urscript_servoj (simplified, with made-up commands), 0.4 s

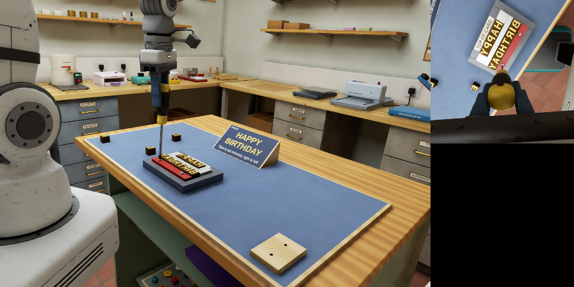R joints 10 1 128 0 51 76, 413 -62 204, 0 0 -100, -100 -8 0, 31. Torso joints 542. Base. Camera -251 -420 360, 90 28 -33, 32 -95 5
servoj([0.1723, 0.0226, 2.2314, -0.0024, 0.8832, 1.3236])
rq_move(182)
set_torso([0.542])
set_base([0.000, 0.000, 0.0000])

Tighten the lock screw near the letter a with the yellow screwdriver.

servoj([0.1657, 0.0156, 2.2434, -0.0064, 0.8800, 2.3160])
rq_move(204)
set_base([0.000, 0.000, 0.0001])
